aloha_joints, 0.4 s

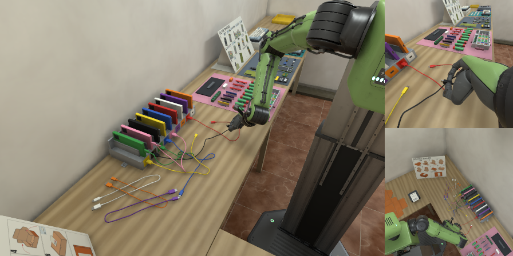R joints -60 40 115 -89 -155, 9 -468 64, 25 -50 -83, -95 -29 -12, 0, tips 19 36 106, 21 53 107, 7 45 63, -10 43 56. Torso joints 841. Base. Camera 805 -42 789, -60 -49 -63, -62 79 -2
[-1.041, 0.694, 2.005, -1.546, -2.697, 0.00, 0.019, 0.036, 0.106, 0.021, 0.053, 0.107, 0.007, 0.045, 0.063, -0.010, 0.043, 0.056, 0.841, 0.000, 0.000, 0.000]

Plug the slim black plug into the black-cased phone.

[-1.010, 0.703, 2.137, -1.609, -2.281, 0.00, 0.020, 0.043, 0.102, 0.020, 0.047, 0.103, 0.007, 0.045, 0.063, -0.010, 0.043, 0.056, 0.841, 0.000, 0.000, 0.000]
